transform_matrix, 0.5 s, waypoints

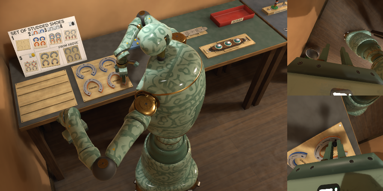R 356 -128 50, 1 0 -100, -51 86 0, 14. L 343 400 126, 0 0 -100, -38 -93 1, 35. Base. Camera -225 915 1303, 25 -59 -77, -92 -38 -1
right matrix: -0.863 -0.505 0.005 0.356 -0.505 0.863 0.000 -0.128 -0.005 -0.003 -1.000 0.050; gripper: 0.014
left matrix: 0.925 -0.380 -0.003 0.343 -0.380 -0.925 -0.004 0.400 -0.001 0.005 -1.000 0.126; gripper: 0.035
base: 0.000 0.000 0.000

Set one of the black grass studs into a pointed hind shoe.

right matrix: -0.863 -0.506 0.005 0.353 -0.506 0.863 0.000 -0.127 -0.005 -0.003 -1.000 0.041; gripper: 0.008
